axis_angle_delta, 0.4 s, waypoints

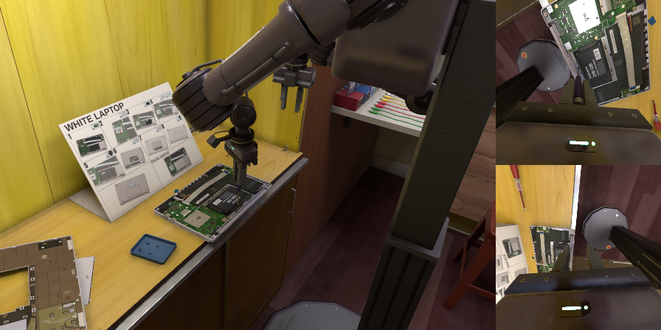R 322 -172 1047, 0 -1 -100, -99 -16 0, 32. L 368 26 879, 0 0 -100, 86 -50 0, 15. Base. Camera -99 800 1501, 42 -73 -54, -85 -52 5

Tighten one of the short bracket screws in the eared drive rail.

right position: 0.0 0.0 0.0
left position: 0.2 0.0 0.0; rotation: 0.00 0.00 1.00 47.3; gripper: 0.0
base: 0.0 0.0 0.0
